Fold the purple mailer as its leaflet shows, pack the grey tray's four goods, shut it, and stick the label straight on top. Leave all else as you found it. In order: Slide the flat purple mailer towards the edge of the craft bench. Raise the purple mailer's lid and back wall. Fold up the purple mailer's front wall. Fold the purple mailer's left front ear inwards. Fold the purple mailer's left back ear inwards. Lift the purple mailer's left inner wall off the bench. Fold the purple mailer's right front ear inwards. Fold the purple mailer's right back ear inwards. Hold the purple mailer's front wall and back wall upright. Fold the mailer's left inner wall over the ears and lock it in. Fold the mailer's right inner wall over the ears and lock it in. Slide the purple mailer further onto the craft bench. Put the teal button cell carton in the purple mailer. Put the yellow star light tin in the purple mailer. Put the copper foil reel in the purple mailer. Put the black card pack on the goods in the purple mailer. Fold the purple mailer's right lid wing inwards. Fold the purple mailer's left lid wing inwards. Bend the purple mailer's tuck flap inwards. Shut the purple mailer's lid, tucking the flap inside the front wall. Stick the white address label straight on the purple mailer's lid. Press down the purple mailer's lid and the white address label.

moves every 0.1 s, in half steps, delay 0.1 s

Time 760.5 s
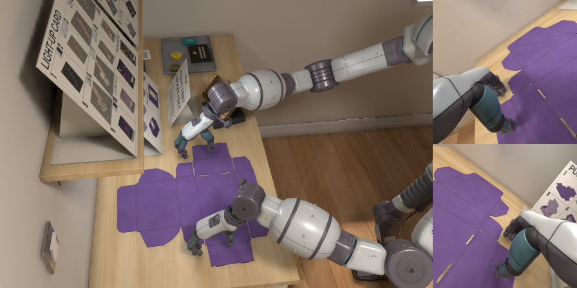C545 R485808546509600502402509485076t521510654i530606655m506606654e605764604 L501808443509600501598491515076t521490653i530394655m506394654e627765400

hold
R500502500 L498502499
R500504500 L500504500
L500506500
R500502500 L500508500
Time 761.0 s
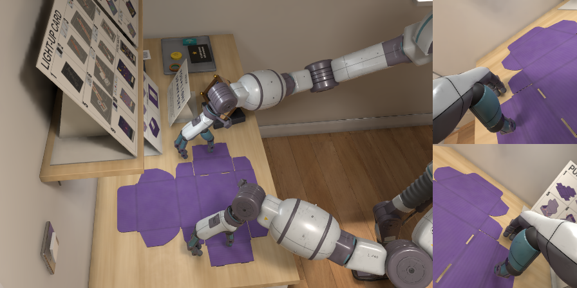C545 R485809546509600502402509485076t521510654i530606655m506606654e605764604 L501809443509600501598491515076t521490653i530394655m506394654e627766401

R500502500 L500506500
R502504501 L503506502
R502506501 L507506508
R503506500 L511506513
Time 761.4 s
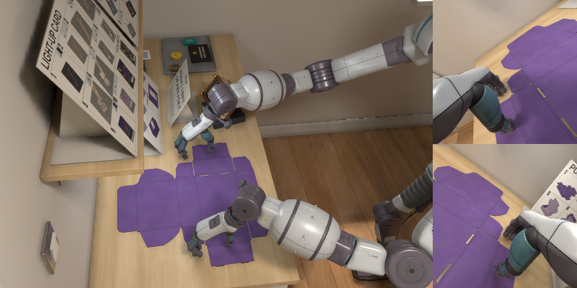C545 R485809546509600502402509485076t521510654i530606655m506606654e606764604 L501810443509600501598491515076t521490653i530394655m506394654e628766401

R511506498 L512506514
R518506499 L512506514
R523506499 L514508515
R521506498 L517506515
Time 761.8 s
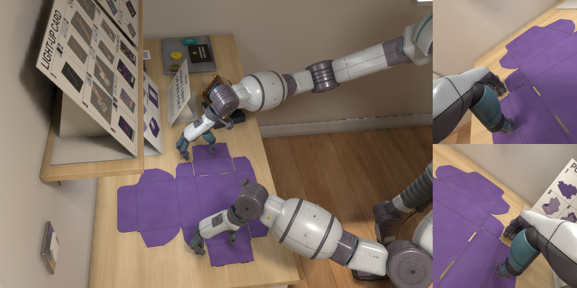C545 R487810545509600502402509485076t521510654i530606655m506606654e607765605 L503811445508600501599492515076t521490653i529393655m506394654e629767401

R524506498 L521506508
R530506497 L527506500i501502500
R537506497 L534506495i501503500
R540506497 L539504494
